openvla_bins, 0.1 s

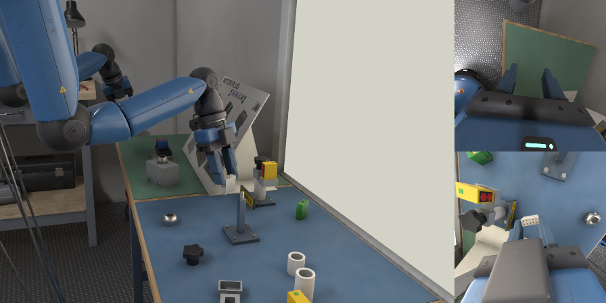R -3 59 937, 23 96 15, -69 27 -67, 35. L -363 -146 1430, 20 76 61, 92 -37 16, 52. Base. Camera 410, 3 -96 -29

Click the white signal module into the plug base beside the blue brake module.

117 121 134 141 105 118 0 128 128 128 128 128 128 140 128 128 128
